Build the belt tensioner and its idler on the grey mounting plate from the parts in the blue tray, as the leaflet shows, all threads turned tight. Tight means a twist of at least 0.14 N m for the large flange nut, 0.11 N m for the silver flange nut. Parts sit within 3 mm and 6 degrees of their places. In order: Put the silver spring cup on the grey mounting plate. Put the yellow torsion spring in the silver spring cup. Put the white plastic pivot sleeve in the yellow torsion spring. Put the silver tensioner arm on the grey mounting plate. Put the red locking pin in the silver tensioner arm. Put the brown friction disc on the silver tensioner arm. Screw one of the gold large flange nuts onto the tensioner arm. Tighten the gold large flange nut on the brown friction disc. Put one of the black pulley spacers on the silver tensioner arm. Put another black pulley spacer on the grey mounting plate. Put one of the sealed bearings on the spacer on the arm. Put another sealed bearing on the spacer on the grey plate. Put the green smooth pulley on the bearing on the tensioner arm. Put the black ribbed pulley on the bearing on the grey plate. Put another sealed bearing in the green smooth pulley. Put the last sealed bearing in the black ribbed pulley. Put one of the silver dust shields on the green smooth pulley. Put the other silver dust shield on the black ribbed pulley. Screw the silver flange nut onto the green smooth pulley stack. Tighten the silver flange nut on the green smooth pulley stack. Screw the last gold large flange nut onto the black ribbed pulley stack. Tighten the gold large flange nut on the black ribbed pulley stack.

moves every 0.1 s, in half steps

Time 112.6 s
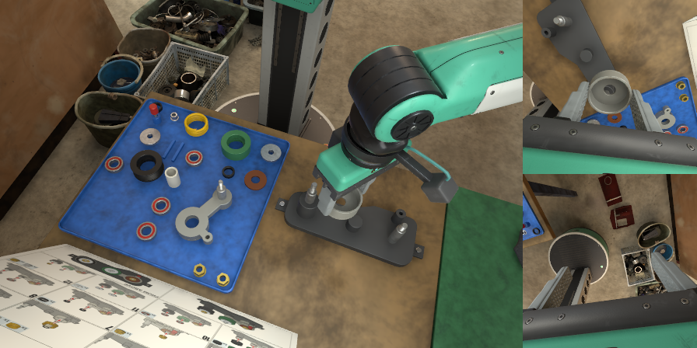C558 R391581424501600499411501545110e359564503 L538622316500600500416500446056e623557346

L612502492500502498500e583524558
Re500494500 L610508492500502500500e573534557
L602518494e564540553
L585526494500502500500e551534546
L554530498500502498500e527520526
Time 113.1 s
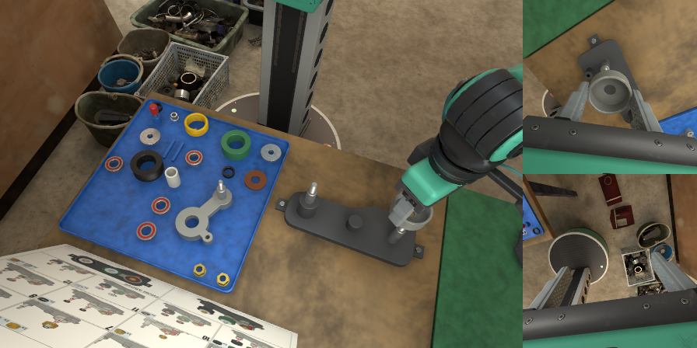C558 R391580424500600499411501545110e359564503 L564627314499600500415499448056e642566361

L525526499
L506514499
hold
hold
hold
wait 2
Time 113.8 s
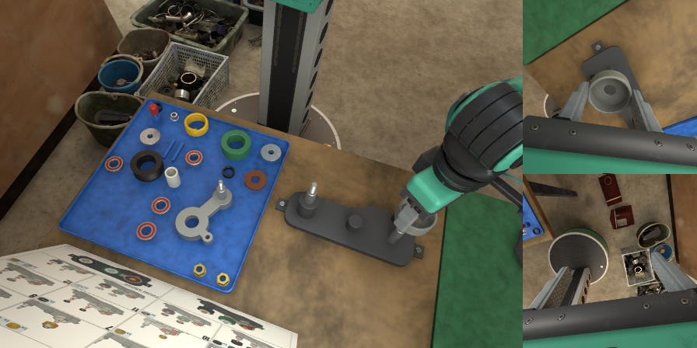C558 R391581424500600499410501545110e359564503 L565630314500600500414500448056e644568363

L497498503
hold
hold
hold
L502510502
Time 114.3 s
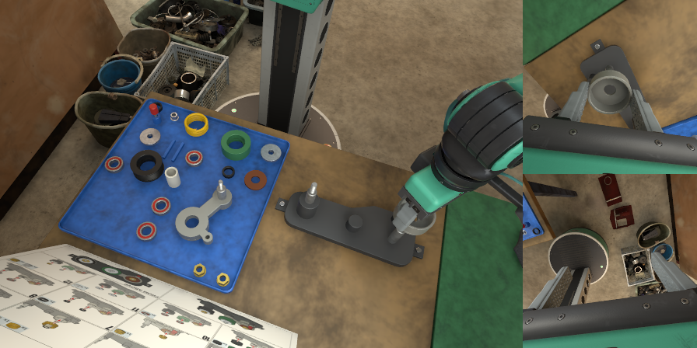C558 R391581424500600499411501545110e359564503 L565630314500600500414500448056e644567362

L502524502500500502500
L499538504
L499544504
L499538504
L500530502
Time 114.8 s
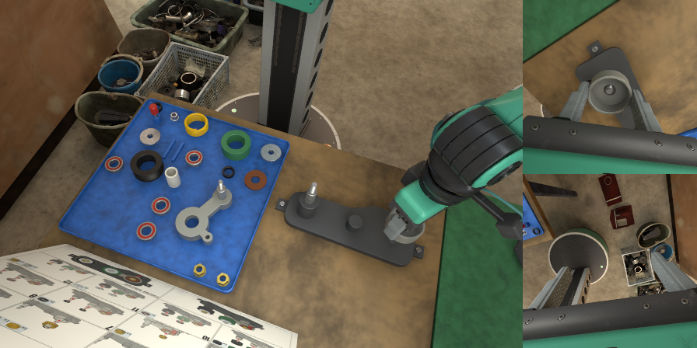C558 R391581424500600499411501545110e359564503 L564640314499600500414500448056e643569362

L502530502
L502536502
L500544502
L500542502
L500532502
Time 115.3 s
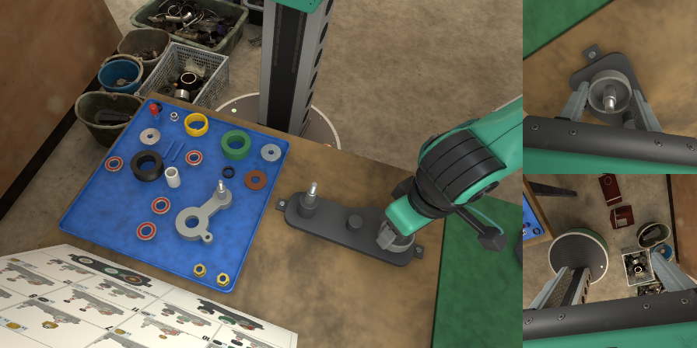C558 R391581424500600499411501545110e359564503 L565651314499600500414500448056e642571360

L500520502e492496492
L500510502
hold
hold
L500498502
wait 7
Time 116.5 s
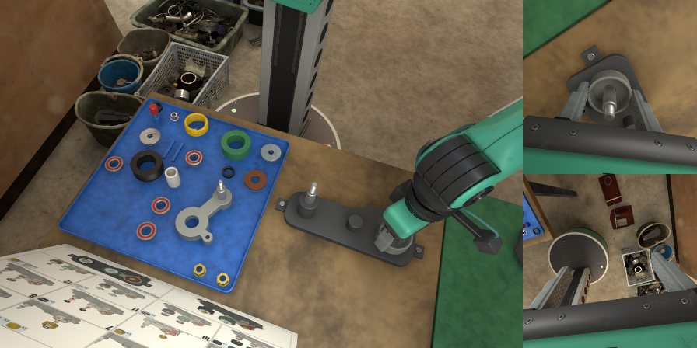C558 R391581424500600499411501545110e359564503 L565653314499600500414500448056e642571360

L500498502500500500510
hold
hold
hold
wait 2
L503498503
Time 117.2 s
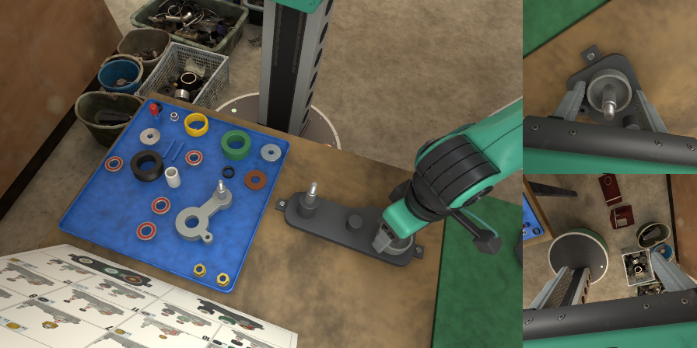C558 R391581424500600499411501545110e359564503 L565653314500600500414500448066e642571360

hold
hold
L500496500
L500486500
L500468502
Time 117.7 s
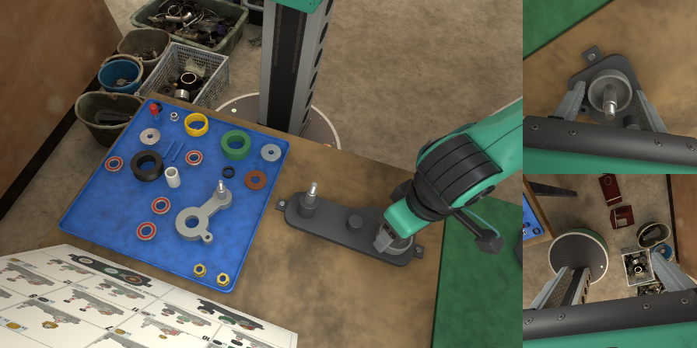C558 R391581424500600499411501545110e359564503 L565651314500600500414500448066e642571360

L500436502
L497412503500500502493
L480404516
L458414532
L432436546e466464470
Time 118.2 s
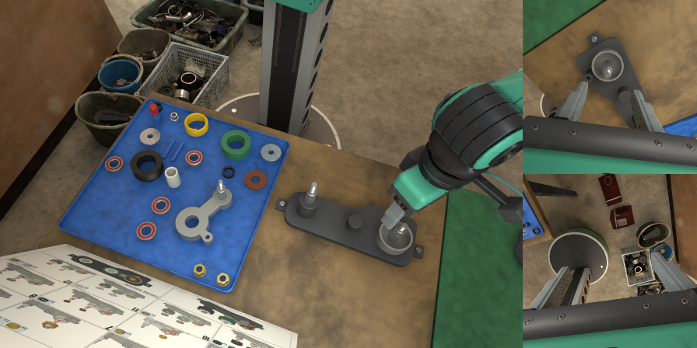C558 R391580424500600499411501545110e359564503 L560631317498600500414499448059e643568361

L416458557500500498500e454458459
L408476562e445460453
L408488565e437464451
L408498565
L408504565
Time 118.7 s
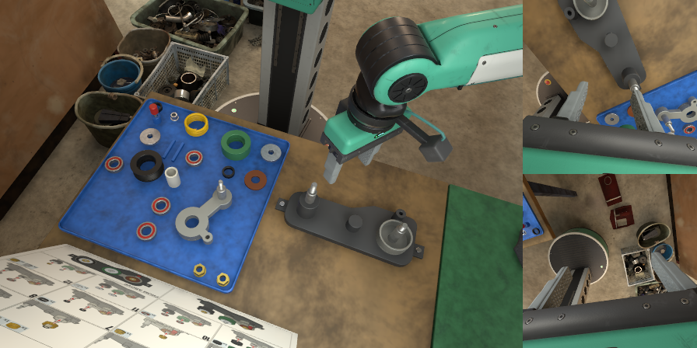C558 R391581424500600499411501545110e359564503 L537625333500600500414500448059e628558349

L406508565
L406512565e401474449
L406516563e394476454
L408518565e386480458
L410522564e383490464
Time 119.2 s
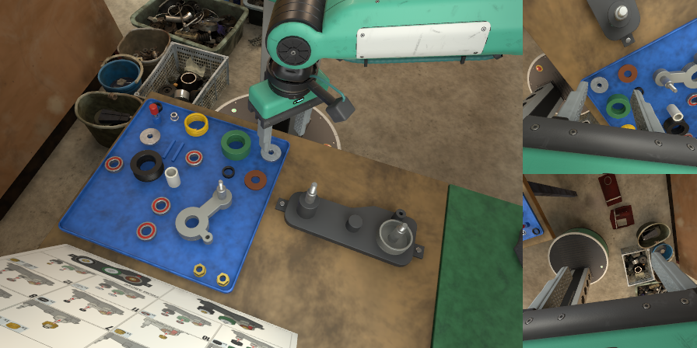C558 R391581424500600499411501545110e359564503 L512629349500600500415500448059e601551337

L410524562e380496469
L410530562e379502475
L410532562
L411538560
L415540559
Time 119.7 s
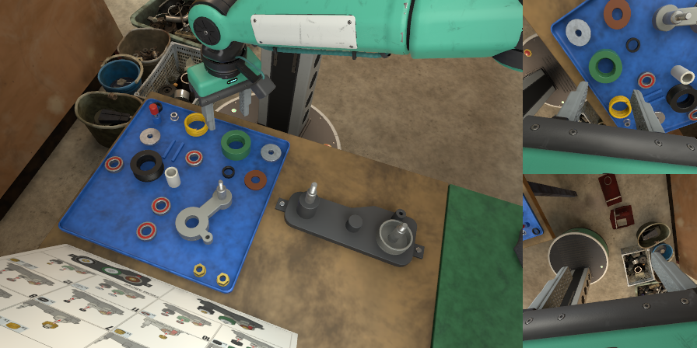C558 R391581424500600499411501545110e359564503 L487637366500600500415500448059e568552331

L423546552
L437548543e406528506
L461542528
L482530515
L497516503
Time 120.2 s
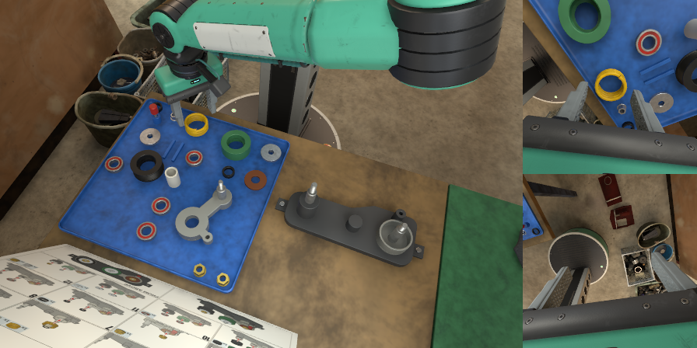C558 R391581424501600499411501545110e359564503 L473649375500600500414500448059e547558332

hold
L502498500
hold
L500500502
L500508500
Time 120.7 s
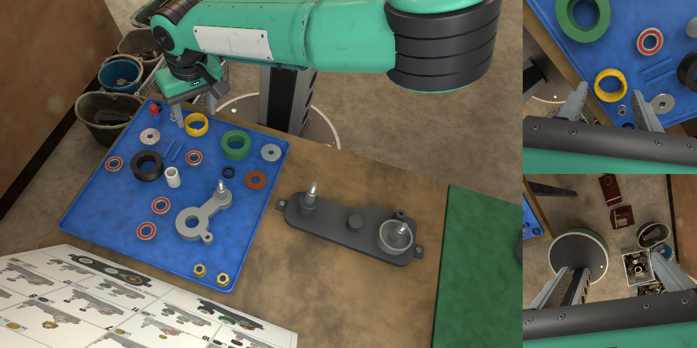C558 R391581424500600499411501545110e359564503 L473649375500600500414499448059e547559332

L500516500
L502518500
L502514502500500498500
L504508501
hold
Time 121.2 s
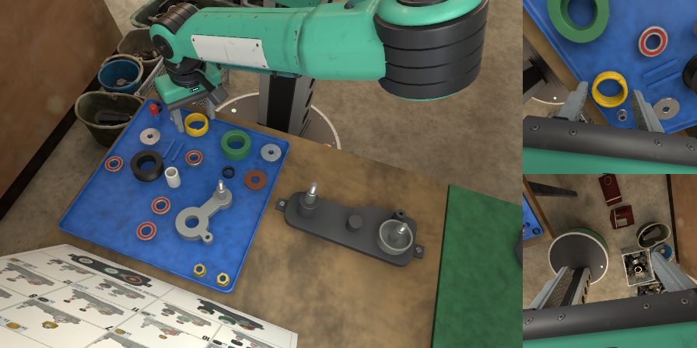C558 R391581424501600499411501545110e359564503 L472653375501600500414500448059e545562332

hold
L502498500500500502460
L502498500500500502460
L502498500500500500460
L502498500500500500490
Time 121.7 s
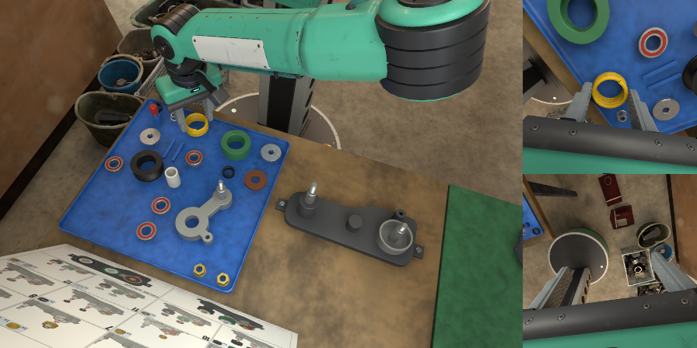C558 R391581424500600499411501545110e359564503 L473653375500600500414500448048e546562331

L502498502500500500490
L502498502500500500490
hold
hold
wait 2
L504482501
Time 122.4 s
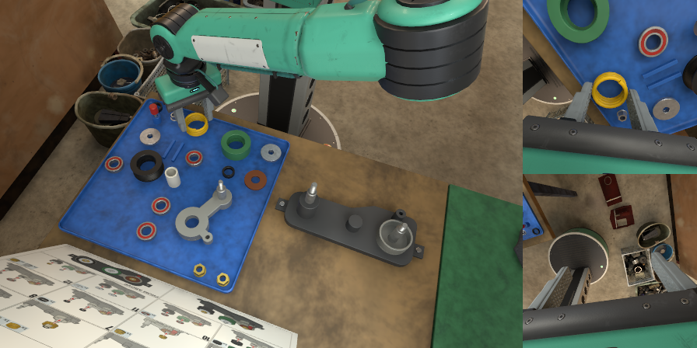C558 R391581424501600499411501545110e359564503 L472653375500600500414500448048e546562331

L507462497
L521438486
L543424475500502500500
L564424461e591454498
L578434452e606462501
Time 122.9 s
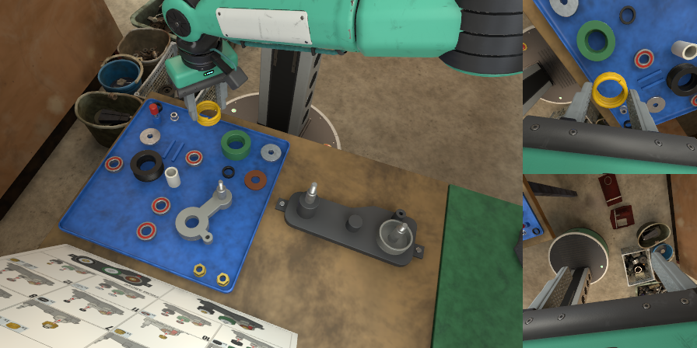C558 R391581424501600499411501545110e359564503 L482636369500600500414500449048e559553331

L588446444500502500500e618476506
L591456442e623488509
L593464441e619492516
L596468439
L596472437498502498500
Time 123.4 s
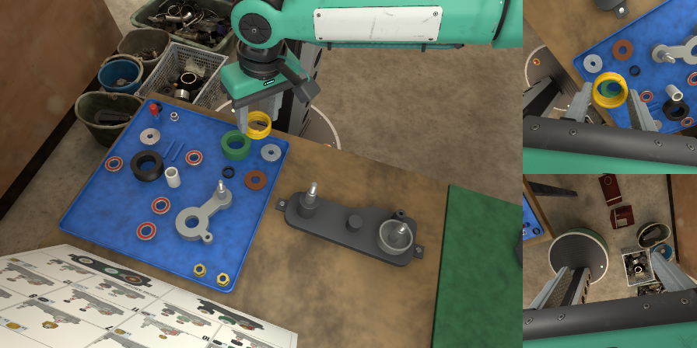C558 R391581424501600499411501545110e359564503 L506626353499600500413500450048e592549335

L596476437
L598480438
L598482438e603520543
L598486438498502500500e594522548
L598490438e587524550
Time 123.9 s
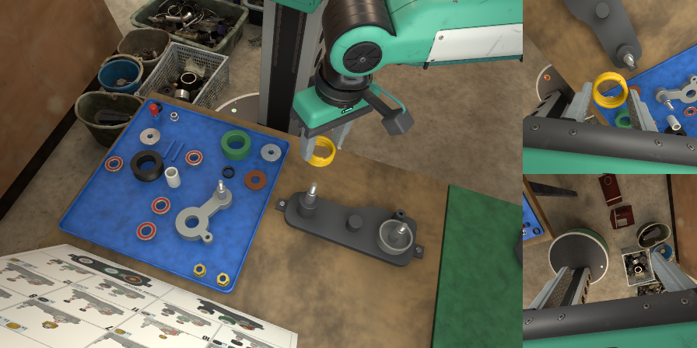C558 R391581424501600499411501545110e359564503 L531622337499600500413499451048e621554346

L598496436
L596498435500502498500
L596506435
L596514437
L588526444
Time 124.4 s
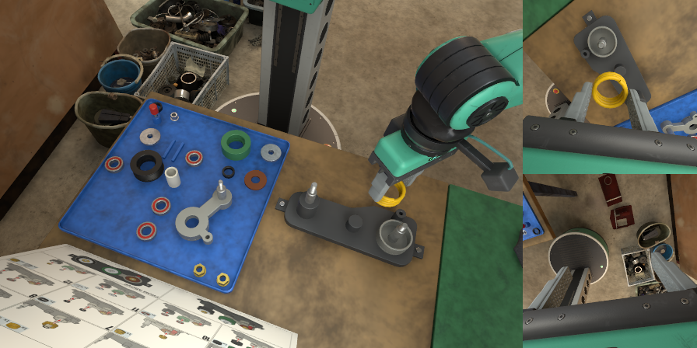C558 R391581424500600499411501545110e359564503 L556624320500600501412500452048e640564358

L572536453
L546536469498502500500
L521530486e505504505
L507516497
hold
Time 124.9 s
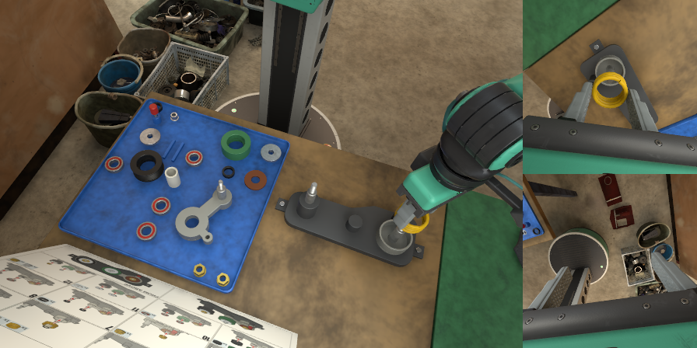C558 R391581424500600499411501545110e359564503 L565631314500600500412500453048e644568363

hold
hold
L500506500
L500518500
L502530500
L502538500
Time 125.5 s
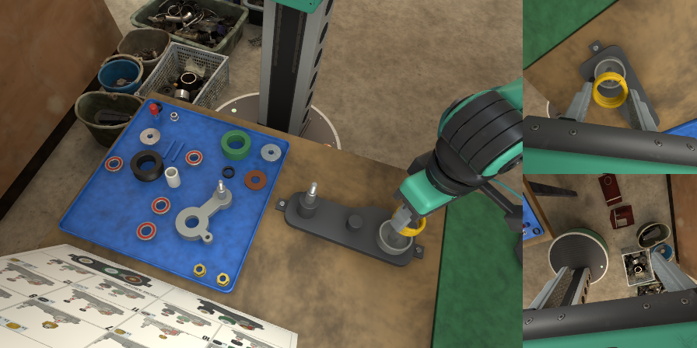C558 R391581424500600499411501545110e359564503 L565635314500600500412500453048e644569362

L502542500
L500542502
L500536502
L500528502
L502522502
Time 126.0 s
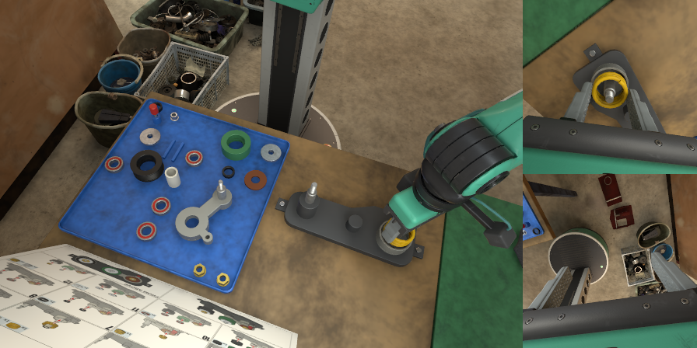C558 R391581424500600499411501545110e359564503 L565646314500600500412500453048e643571361

L502522502
L502520502
L500514502
hold
L502500502
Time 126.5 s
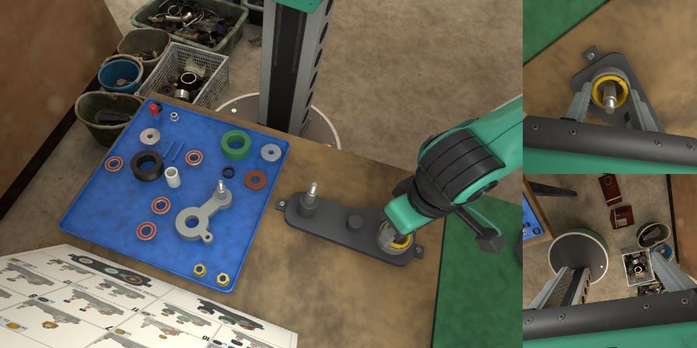C558 R391581424500600499411501545110e359564503 L565650314500600500412500453048e642572360

hold
hold
L502500502500500500510
L502500502500500500509
hold
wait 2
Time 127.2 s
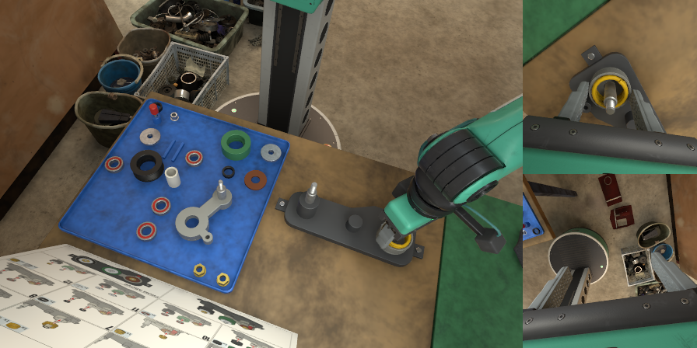C558 R391581424500600499411501545110e359564503 L565650314500600500412500453057e642572360

hold
L500484500
L500468500
L500444502e503486505
L495426505500500500477e503480505
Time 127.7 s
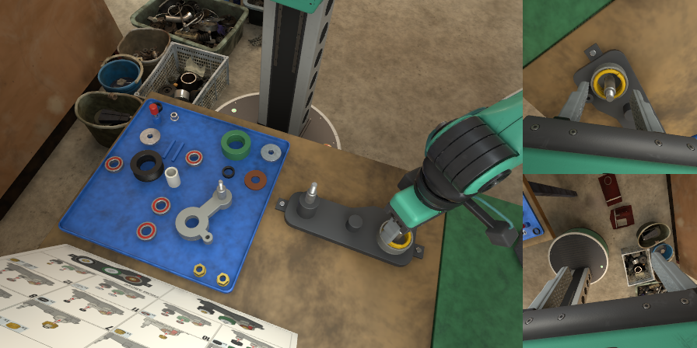C558 R391581424500600499411501545110e359564503 L565642314500600500412500453057e643570361

L473420510e486478489
L447430517e471470473
L421448523
L406464526
L399476531
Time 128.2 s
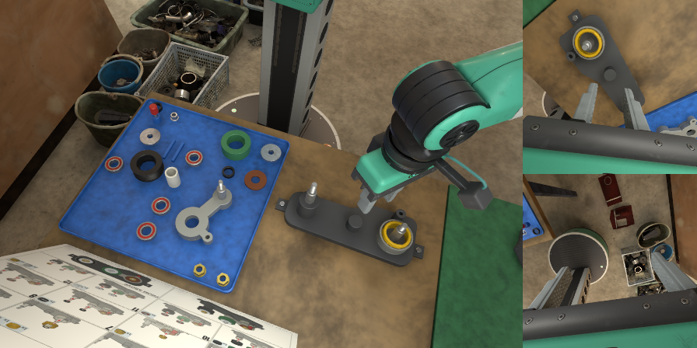C558 R391581424500600499411501545110e359564503 L547628319500600500412500453034e635563354

L399484531e422464446
L399492531e417464449
L399496531
L397498530
L399502531
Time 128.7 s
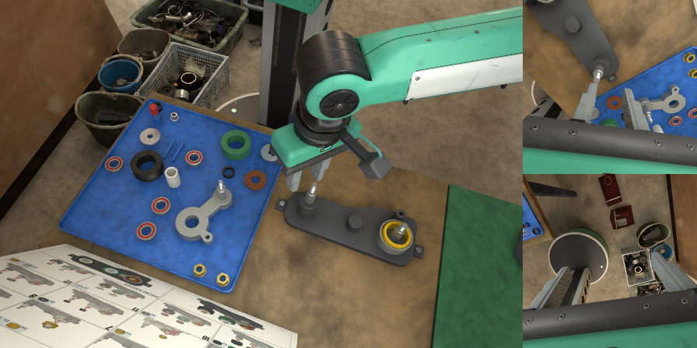C558 R391581424500600499411501545110e359564503 L516626327501600500412500453034e607554338

L399506531e400484461
L401510531e397486467
L399514531e396494471
L401516529e395500476
L401520529e396508481
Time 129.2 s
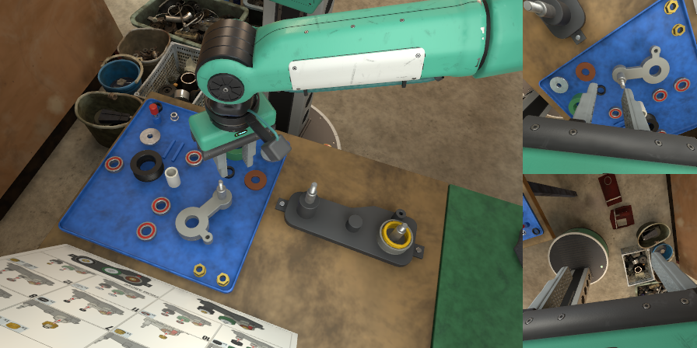C558 R391581424500600499411501545110e359564503 L492630334501600500412500453034e585552332

L403524530e394510487
L405532530e395516491
L408538527e398522496
L421546523e410530498
L440550519e428532500
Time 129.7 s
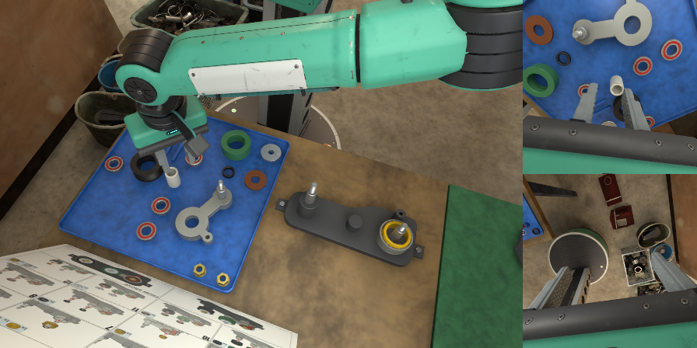C558 R391581424500600499411501545110e359564503 L468640341501600500412501453034e558556330

L467542511
L487530505
L498514502
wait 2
L504498501
hold
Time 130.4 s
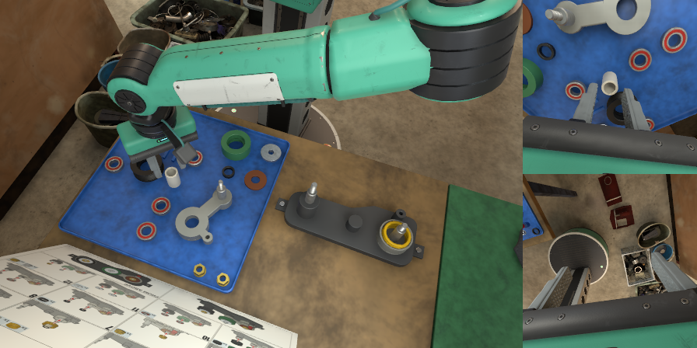C558 R391581424500600499411501545110e359564503 L465646342500600499412500453034e552560330

L504498499
L504498499
L504498499
hold
hold
hold
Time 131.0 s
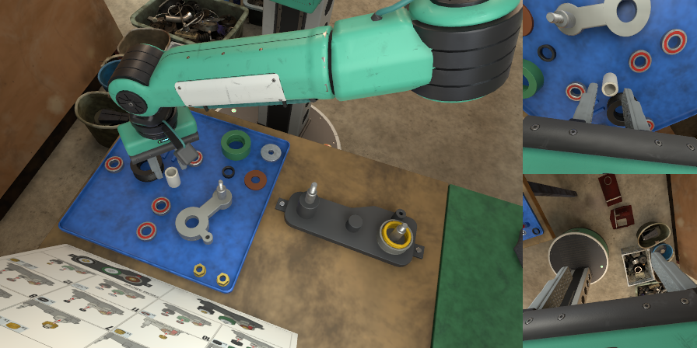C558 R391581424501600499411501545110e359564503 L465646342500600499412500453034e552560330

L502506500502500500500
L502514500
L502520500
L502522502
L502518502
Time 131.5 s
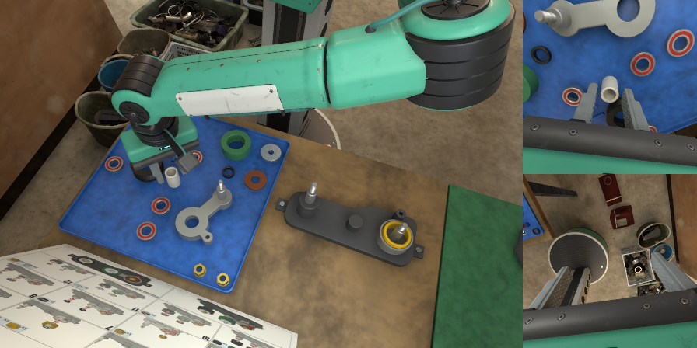C558 R391581424500600499411501545110e359564503 L465651342500600500412500453034e552563330

L502510500
L502504500
hold
hold
L502498500500500500466
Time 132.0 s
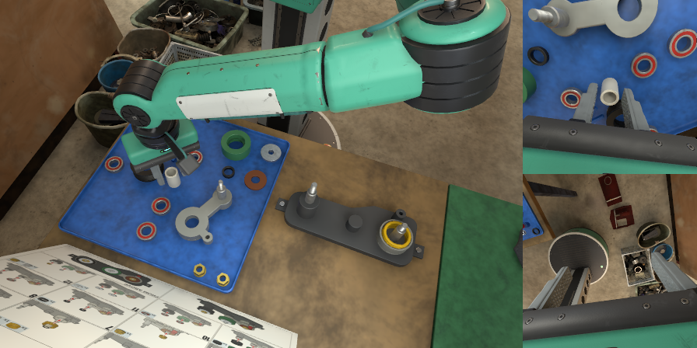C558 R391581424500600499411501545110e359564503 L465652342500600500412500453032e551564330

hold
hold
hold
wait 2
L504482501
L504462501
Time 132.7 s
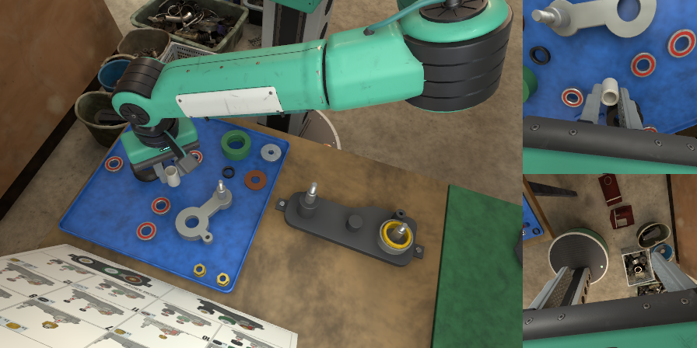C558 R391581424501600499411501545110e359564503 L465650342500600500412500453022e552564330

L511436498
L523418497500498500500e528456504
L548414488500496500500e554450504
L574422482500496500500e579458503
L594438476500494500500e593470504
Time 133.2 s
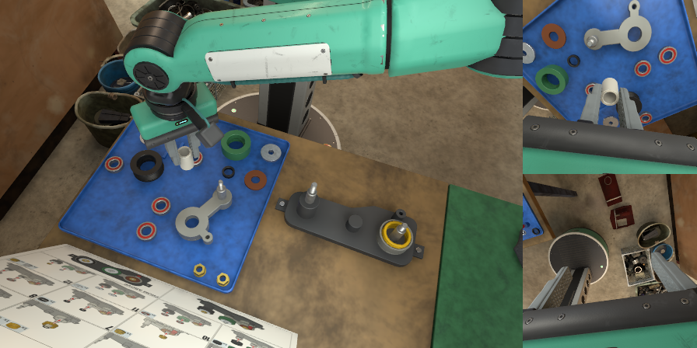C558 R391581424501600499411501545110e359564503 L476630339500600500413500451022e564553331

L600452473500494498500e599480508
L605462472500494498500e604490511
L607470473500492498500e605496515
L609476471500492500500e606500522
L611482471500492500500e605506527
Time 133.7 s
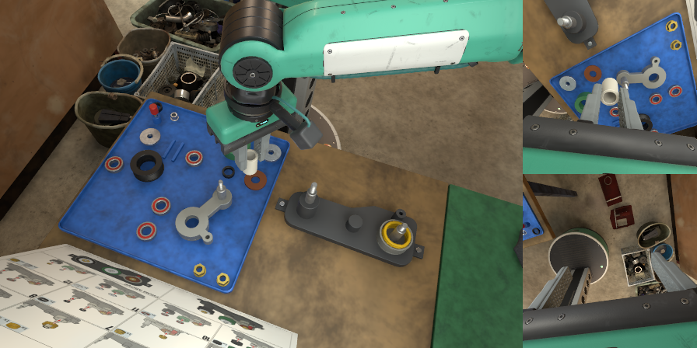C558 R391581424501600499411501545110e359564503 L504621331499600500416500445022e593549335

L611486470500492498500e602512531
L611490470500492498500e599518534
L609494471500492498500e596524538
L609496471498492500500e590522545
L609500471498492500500
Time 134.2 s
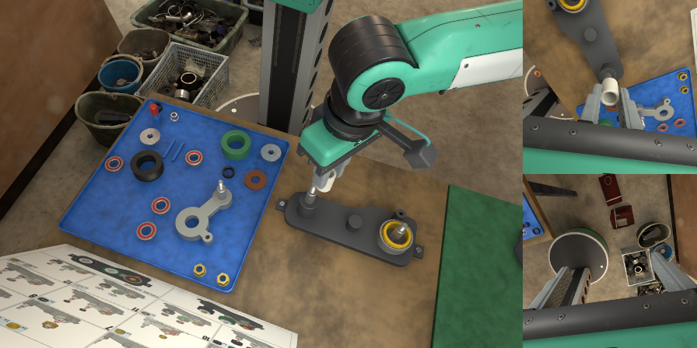C558 R391581424501600499411501545110e359564503 L532620323499600500421499439022e620554345

L611504471500494498500
L609510471500494498500
L607518471500492498500
L598526475500492498500
L582532479500494500500e544528541
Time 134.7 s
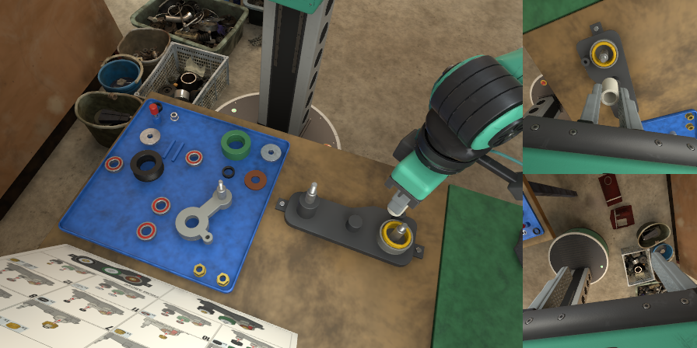C558 R391581424500600499411501545110e359564503 L560625315500600501425501434022e640565359

L554532487498494500500
L526524494498494500500
L508514500
hold
hold
L500498502
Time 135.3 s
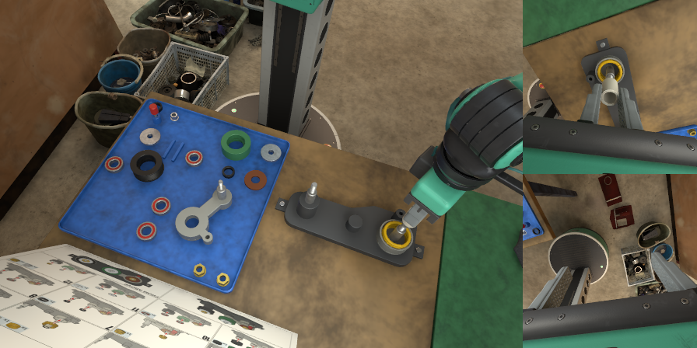C558 R391581424500600499411501545110e359564503 L565629314500600500427500432022e644568363

hold
hold
L498498502
L497498503
hold
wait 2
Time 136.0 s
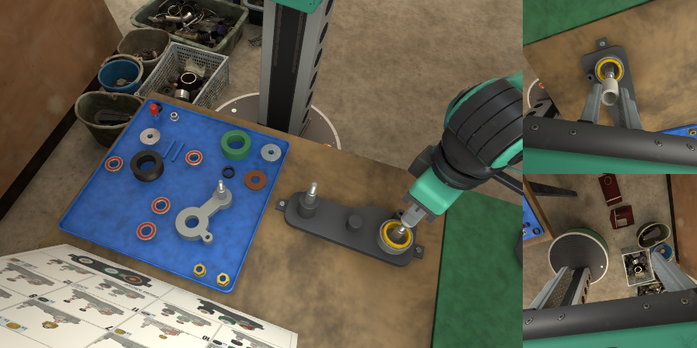C558 R391581424500600499411501545110e359564503 L565629314500600500427500432022e644568363

L500508502
L500518502
L502530502
L502536502502500500500
L502532500
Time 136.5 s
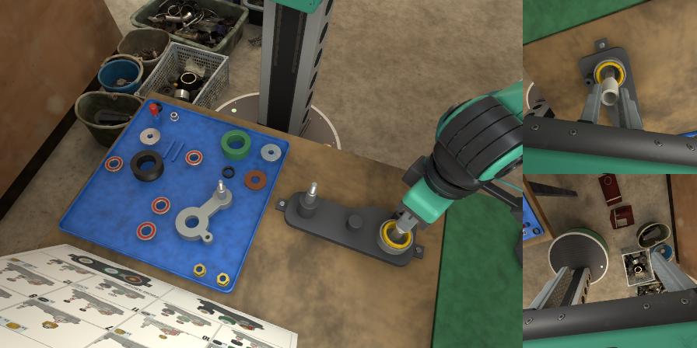C558 R391581424500600499411501545110e359564503 L565636314500600501427501432022e643569362

L502524500
L502526502
L500534502
L500538502
L500536502
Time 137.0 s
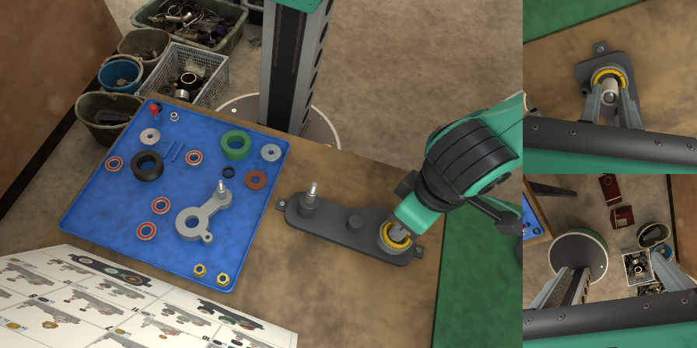C558 R391581424500600499410501545110e359564503 L565645314500600501427501432022e643570361

L500528502
L500518502e495496495
hold
hold
hold
L500500502500500500510
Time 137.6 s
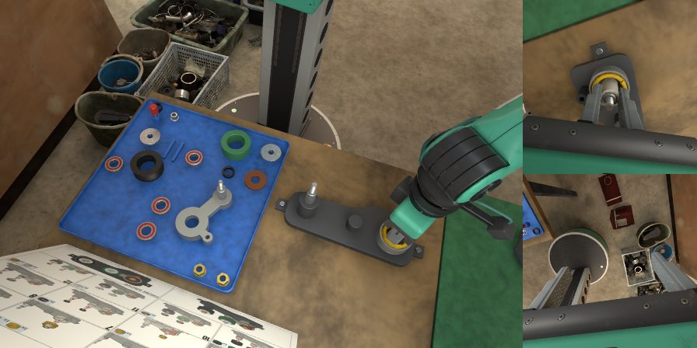C558 R391581424500600499411501545110e359564503 L565648314500600501427501432022e642570360

hold
hold
hold
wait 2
L502484502
L502466502
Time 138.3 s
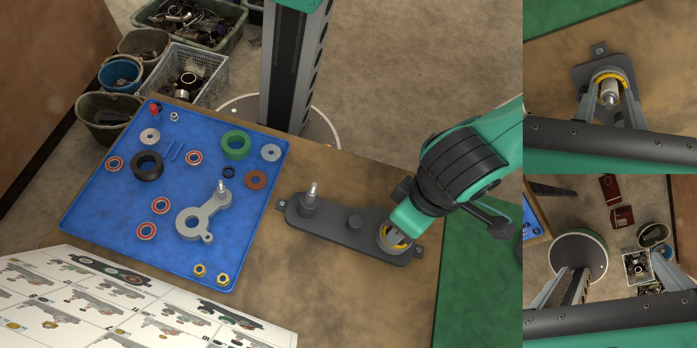C558 R391581424500600499411501545110e359564503 L565648314500600501427501432032e642570360

L498438502500498500500
L487418505500492500500
L457418509500478500500
L425432514500464500500e454458459
L400454517500454498500e431452442
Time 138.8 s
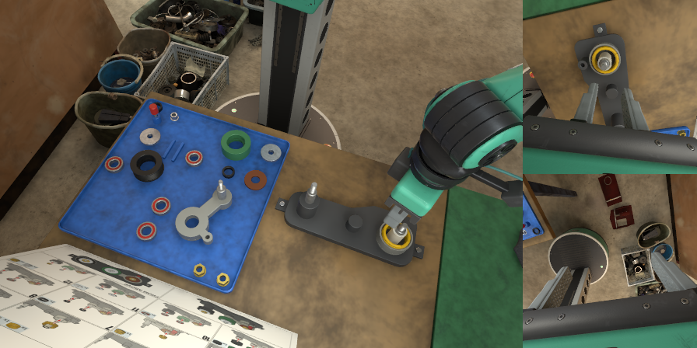C558 R391580424500600499411501545110e359564503 L553628316500600501441500419032e635562354

L391472519500448500500e421456439
L389484520500444500500e413462440
L389492520500442500500e408468443
L387498520500440502500e401470447
L387502520500438502500e398472453
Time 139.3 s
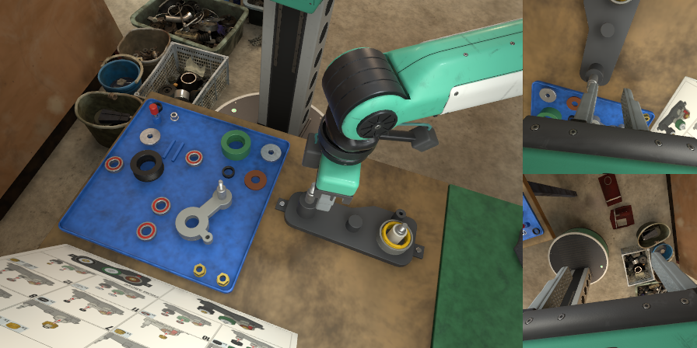C558 R391581424500600499411501545110e359564503 L526626320500600500484501401032e615555342

L389508520500438502500e395478458
L389512520500438502500e389484463
L391518519500440500500e386488468
L393522519500442500500
L402528517500444502500
